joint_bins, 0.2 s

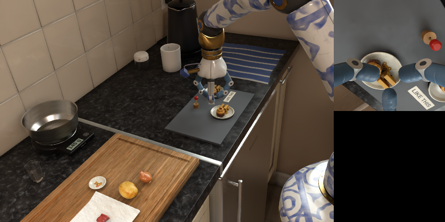R joints 21 29 -30 99 17 57 36, 399 -320 64, 0 1 -100, -6 -100 -1, 25, tips 0 -21 133, 18 10 133, -18 10 133. Torso joints 533. Base. Camera 361 619 659, 16 -81 -56, -99 -14 -9

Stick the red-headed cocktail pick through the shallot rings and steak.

133 145 131 97 132 143 131 46 128 128 128 128 128 128 128 128 128 128 128 128 128
